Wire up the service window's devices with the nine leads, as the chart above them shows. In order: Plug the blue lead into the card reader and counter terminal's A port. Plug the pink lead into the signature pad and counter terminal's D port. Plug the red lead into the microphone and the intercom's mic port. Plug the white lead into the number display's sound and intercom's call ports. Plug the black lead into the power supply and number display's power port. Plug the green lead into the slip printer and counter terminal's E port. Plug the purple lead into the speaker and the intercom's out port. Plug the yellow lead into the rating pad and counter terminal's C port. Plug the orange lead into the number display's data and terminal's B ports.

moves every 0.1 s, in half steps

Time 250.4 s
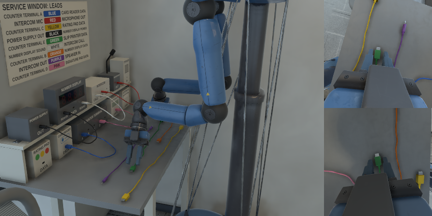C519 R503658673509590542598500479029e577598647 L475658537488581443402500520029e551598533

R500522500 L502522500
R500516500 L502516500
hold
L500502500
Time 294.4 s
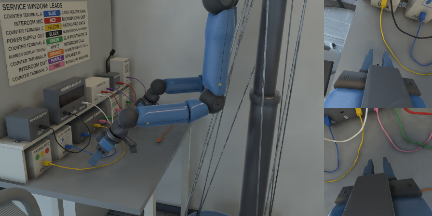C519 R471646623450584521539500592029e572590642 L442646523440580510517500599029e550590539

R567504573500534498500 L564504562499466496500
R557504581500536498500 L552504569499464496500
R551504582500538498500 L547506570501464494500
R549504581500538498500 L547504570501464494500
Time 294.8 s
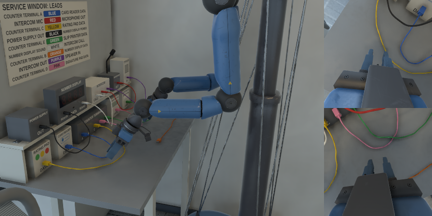C519 R483647641458585533562500578029e583590647 L453647538443582494490500599029e565589539

R551502582500536498500 L550504569501464494500
R553502580500536500500 L550504569503464495500
R553502580500538500500 L549502571503462495500
R551502582500536500500 L549504571503462495500
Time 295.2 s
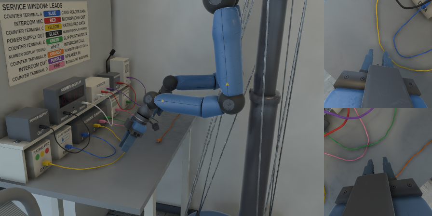C519 R495647659469585543581501558029e591589647 L464647554450584479463500593029e566588532

R551502582500536500500 L549504573503464495500
R553502580500536498500 L549504573503464495500
R552502578500536498500 L551506573504464493500
R554502578500538500500 L551506573506462493500
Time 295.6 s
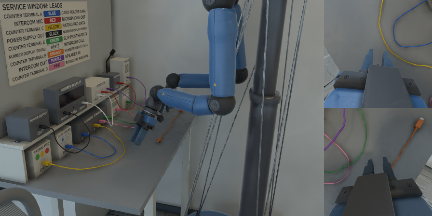C519 R507648676482586549594500534029e596588643 L475648569459586469439500579029e558589532

R553502580500538500500 L551504573505462495500
R551502580500536500500 L552504576505464495500
R552502578500536498500 L552504576506464493500
R554502578500536498500 L550504575506462493500
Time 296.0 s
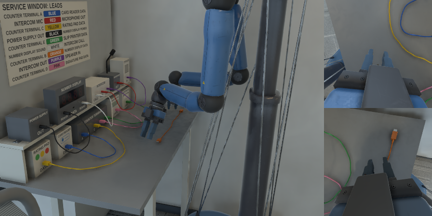C519 R519649694497586551600500506029e595587637 L487649586471588462420499560029e549590540

R552502578500536500500 L550504575506462493500
R550502575500536500500 L550504575506464493500
R549504573500534500500 L549506571505466495500
R540514558500528498500 L540514558505472497500
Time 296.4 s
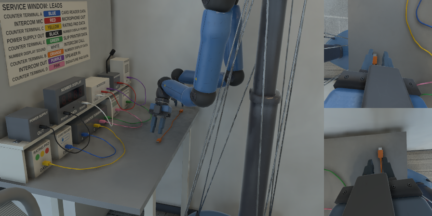C519 R530650710509586549598501480029e589588634 L497650601483590459407499537029e543589553

R525520541500520498500 L527520541505480497500
R513512522 L515516522503488497500
R504502507502502500500
hold
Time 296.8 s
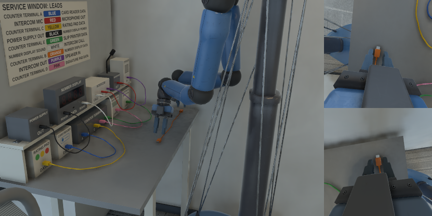C519 R532652714513586549597500474029e586589635 L500653605487590459405500530029e541588558

hold
hold
hold
R498518501500502500500 L499516504
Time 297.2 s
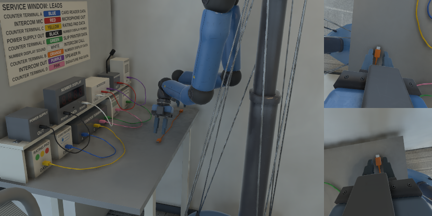C519 R532653714513586549597500474029e586589635 L500653605487590459405500530029e541588558

R496534501 L499532506
R496536501 L499534504
R498530500 L499530504
R500522500 L501524502502500500500
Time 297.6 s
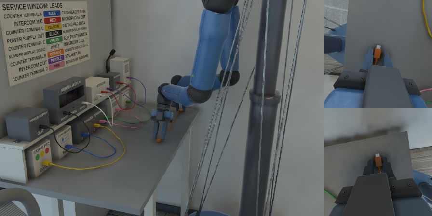C519 R532660714514586549596500473029e584589637 L500660606487590459405500530029e540587560

R500514500 L502516500
R502508500
hold
hold
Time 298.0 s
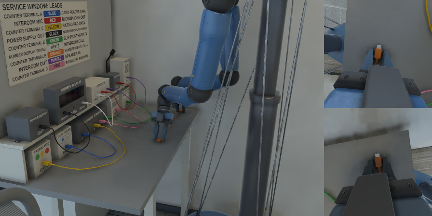C519 R532661714513586549596500473029e584589637 L500662606487591460405500530029e540587560

R500504500498502500471 L500502500500500500471
hold
hold
hold
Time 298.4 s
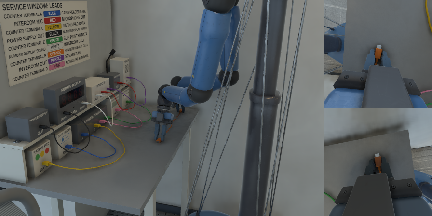C519 R532661714514586549596500472017e583589637 L500662606487591460405500530018e540587560

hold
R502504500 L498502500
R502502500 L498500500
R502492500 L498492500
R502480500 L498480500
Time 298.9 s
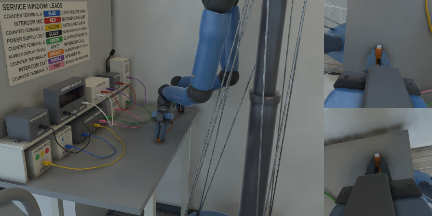C519 R532661714514586549596500472017e584589637 L500661606487591460405500530017e540587560

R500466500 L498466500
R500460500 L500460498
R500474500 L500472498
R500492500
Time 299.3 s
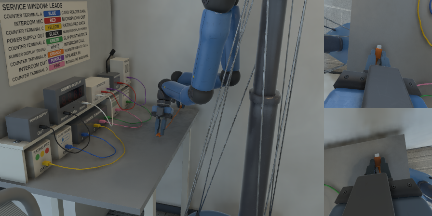C519 R532654714514586548596500472018e585589636 L500654606487591460405500530017e541587558

hold
hold
R500498500
L502498500
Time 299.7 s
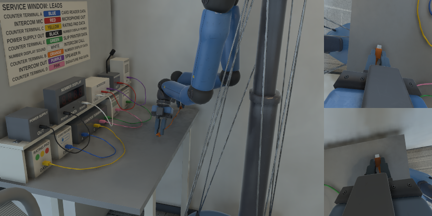C519 R532654714514586548596500472017e585589636 L500654606487591460405500530017e541587558

Re502514499 Le500514498
R500498500e505526497 Le501528496
Re505534497 Le501534496
Re503532497 Le500532498
